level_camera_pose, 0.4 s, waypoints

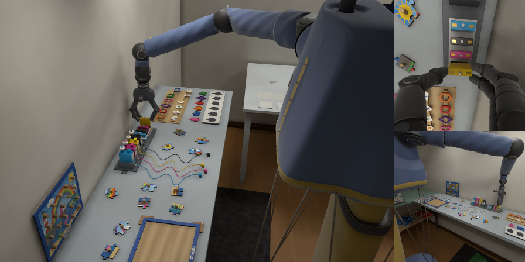R -261 952 1655, -1 100 0, -99 -1 15, 47, tips 0 -35 176, 15 35 178, -15 34 178. Base. Camera 1842, 1 53 85, 100 -1 0
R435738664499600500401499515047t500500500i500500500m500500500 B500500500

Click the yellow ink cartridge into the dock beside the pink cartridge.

R435739664498600501401498515033t500518495i500485496m500487497
